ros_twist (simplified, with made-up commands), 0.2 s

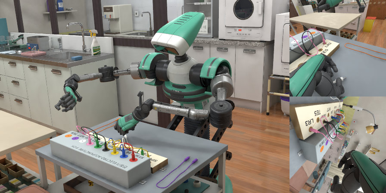R 705 -299 175, 90 0 -43, 0 100 -1, 12, tips 17 27 107, 18 66 107, 6 43 74, -10 40 66, -22 39 59. L 473 -96 36, -33 -40 -85, -78 62 0, 8, tips 17 -30 107, 18 -64 108, 6 -43 74, -10 -40 66, -22 -39 59. Base. Camera 1573 1043 676, -71 -64 -28, -66 75 -5

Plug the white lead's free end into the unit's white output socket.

right_twist: {linear: {x: 0.000, y: 0.000, z: 0.000}, angular: {x: 0.00, y: 0.00, z: 0.00}}
right_gripper: {position: 0.012}
right_thumb: {thumb_x: 0.000, thumb_y: 0.000, thumb_z: 0.000}
right_index: {index_x: 0.000, index_y: 0.000, index_z: 0.000}
right_middle: {middle_x: 0.000, middle_y: 0.000, middle_z: 0.000}
right_ring: {ring_x: 0.000, ring_y: 0.000, ring_z: 0.000}
right_little: {little_x: 0.000, little_y: 0.000, little_z: 0.000}
left_twist: {linear: {x: 0.000, y: -0.005, z: -0.024}, angular: {x: -0.06, y: 0.04, z: 0.02}}
left_gripper: {position: 0.008}
left_thumb: {thumb_x: 0.000, thumb_y: 0.000, thumb_z: 0.000}
left_index: {index_x: 0.000, index_y: 0.000, index_z: 0.000}
left_middle: {middle_x: 0.000, middle_y: 0.000, middle_z: 0.000}
left_ring: {ring_x: 0.000, ring_y: 0.000, ring_z: 0.000}
left_little: {little_x: 0.000, little_y: 0.000, little_z: 0.000}
cmd_vel: {linear: {x: 0.000, y: 0.000}, angular: {z: 0.00}}
